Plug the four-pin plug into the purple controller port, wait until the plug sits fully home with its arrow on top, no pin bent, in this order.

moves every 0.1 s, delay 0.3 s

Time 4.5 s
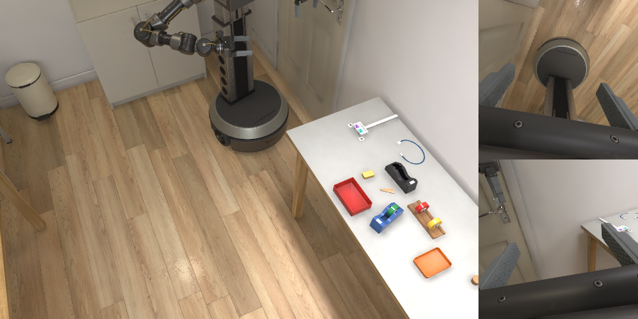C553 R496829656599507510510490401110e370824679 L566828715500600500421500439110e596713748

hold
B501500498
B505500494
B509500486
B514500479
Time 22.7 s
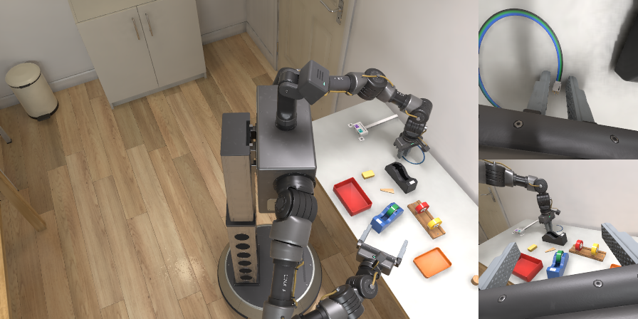C553 R605829408555507583584490446110e508824324 L666905543500600500406500465022e616810563

L499503501
L498500502500500500497
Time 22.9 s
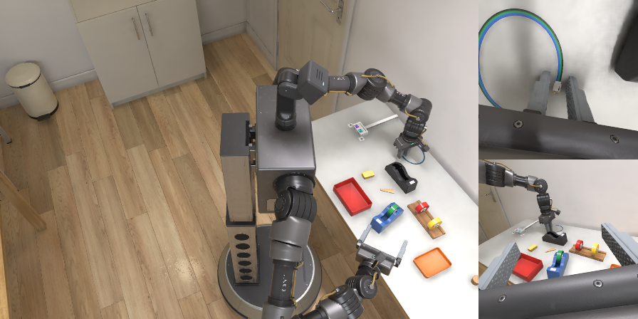C553 R605829407555507583584490446110e508824324 L666905543500600500406500465022e616810563

hold
hold
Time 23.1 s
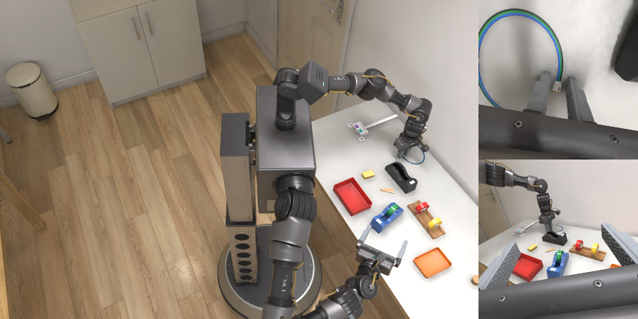C553 R605829407555507583584490446110e508824324 L666905543500600500406500465022e616810563

L499500501500500500497
hold
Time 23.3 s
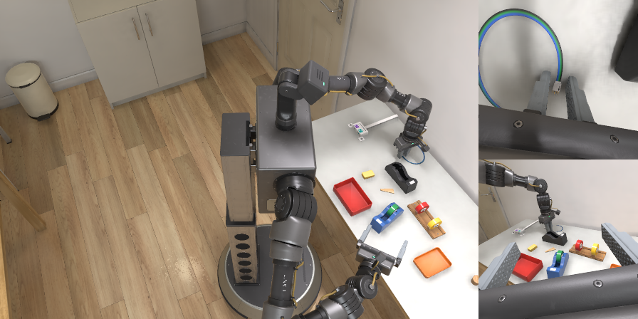C553 R605829407555507583584490446110e508824324 L666905543500600500406500465022e616810564

L500500500500500500497
hold
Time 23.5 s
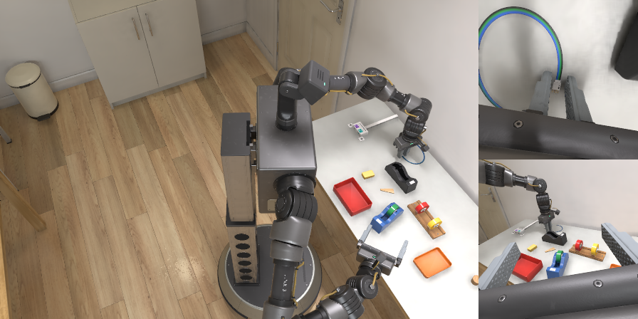C553 R605829408555507583584490446110e508824324 L666905543500600500406500465019e615810565

L500500500500500500497
hold
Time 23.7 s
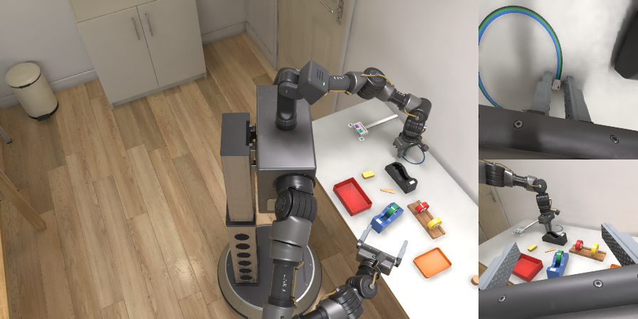C553 R605829408555507583584490446110e508824324 L665905543500600500406500465017e615810565

L500500500500500500497
hold
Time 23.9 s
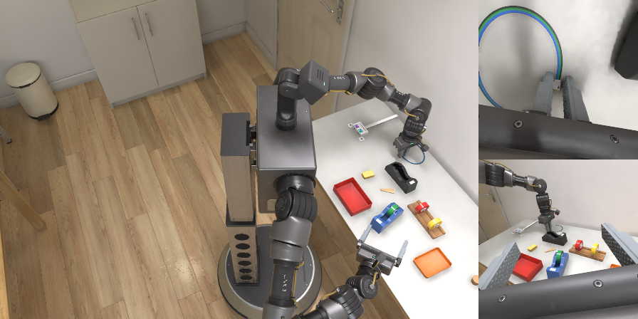C553 R605829408555507583584490446110e508824324 L665905543500600500406500465014e615810565

hold
hold
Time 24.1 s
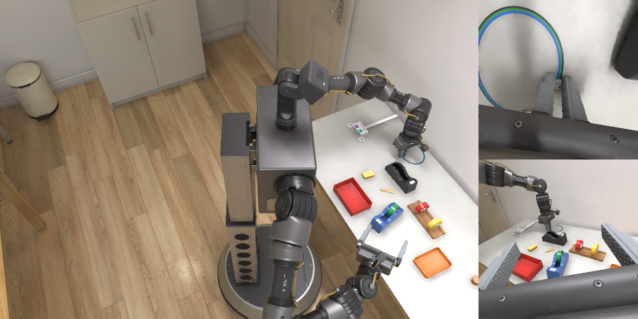C553 R605829408555507583584490446110e508824324 L665905543500600500406500465011e615810565

hold
L500500500500500500495
L500499500500500500495
L499497501500501500500
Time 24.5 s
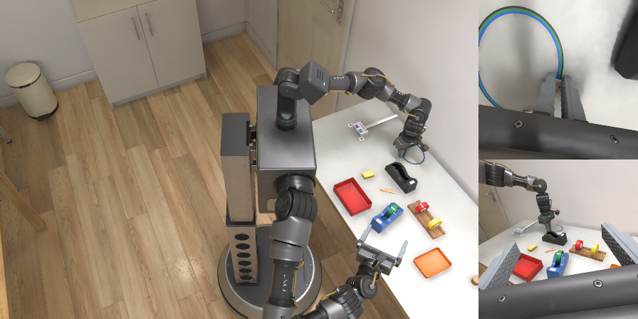C553 R605829408555507583584490446110e508824324 L665905543500600500406500465009e615810565

L497494502500502499500
L494489504501506497500
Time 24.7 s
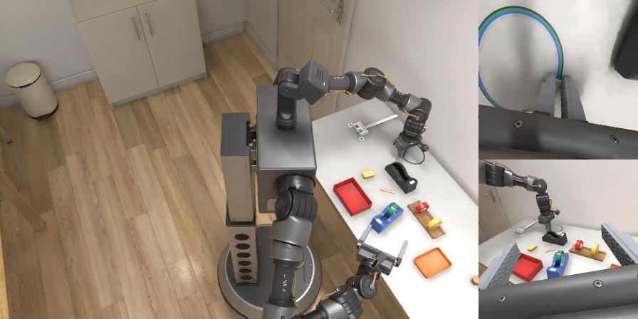C553 R605829408555507583584490446110e508824324 L665905543500600500406500465009e615810565

L491485506501509494500
L488483508501513492500
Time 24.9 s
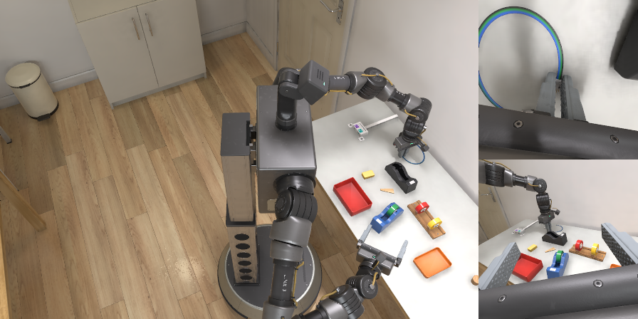C553 R605829408555507583584490446110e508824324 L665905543500600500406500465009e615810565

L485484509501515490500
L482486510502516489500
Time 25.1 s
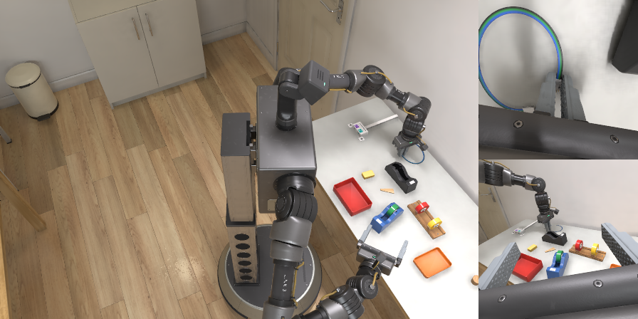C553 R605829407555507583584490446110e508824324 L664903544502600500405502468009e614809569

L480488512503516489500
L477489513505516489500
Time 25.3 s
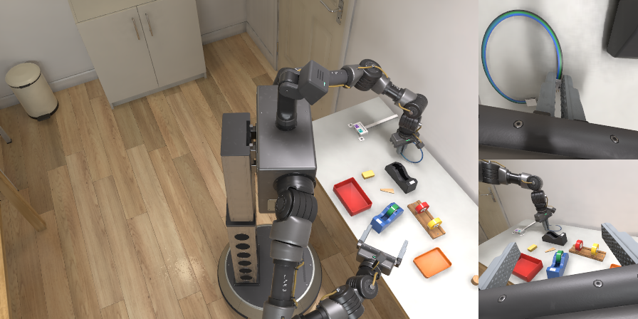C553 R605829408555507583584490446110e508824324 L662900545507600501403507476009e612807576

L475489513505516490500
L471490515506516492500
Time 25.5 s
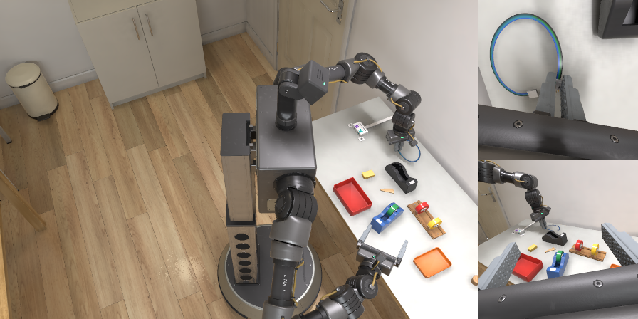C553 R605829408555507583584490446110e508824324 L659897547515599502402515487009e608805584

L468492517507517495500
L465494519508518498500
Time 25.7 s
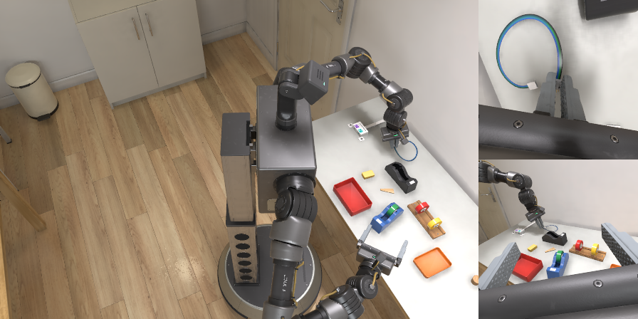C553 R605829408555507583584490446110e508824324 L654894549523597503403523499009e603804592

L463495520508518500500
L462496521509518502500e482490521
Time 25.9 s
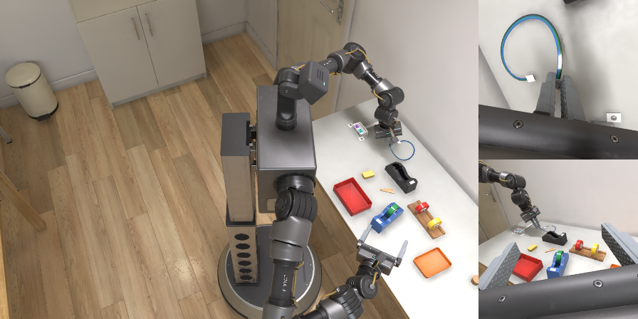C553 R605829408555507583584490446110e508824324 L649892552529595504405529510009e598803598

L463497521509518502500
L465499521509518503500
